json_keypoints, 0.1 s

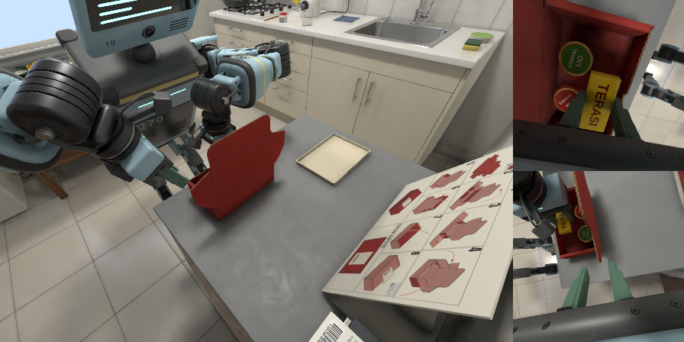R 587 -162 229, -4 43 -90, 100 1 -3, 30. L 491 4 87, 0 1 -100, -100 -1 0, 39. Base. Camera 928 -248 532, -55 46 -70, 68 73 -5
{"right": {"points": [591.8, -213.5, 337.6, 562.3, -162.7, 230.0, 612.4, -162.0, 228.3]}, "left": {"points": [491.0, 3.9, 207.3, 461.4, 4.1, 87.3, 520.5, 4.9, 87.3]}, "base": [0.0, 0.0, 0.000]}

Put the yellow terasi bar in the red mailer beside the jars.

{"right": {"points": [592.2, -213.7, 337.1, 562.6, -162.8, 229.5, 612.8, -162.1, 227.8]}, "left": {"points": [491.2, 3.9, 199.4, 466.9, 4.2, 79.4, 515.3, 4.8, 79.4]}, "base": [-0.1, -0.1, 0.000]}
